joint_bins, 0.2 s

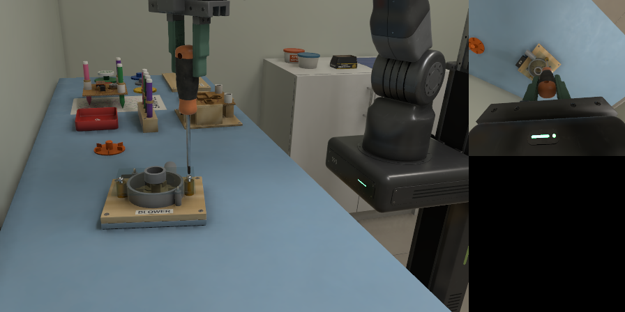R joints -25 32 66 0 81 -13, 575 174 1052, 0 0 -100, -62 78 0, 31. Torso joints 409. Base. Camera 682 799 1172, -26 -89 -38, -96 27 3

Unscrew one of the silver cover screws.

127 127 129 128 126 216 50 128 128 128 128
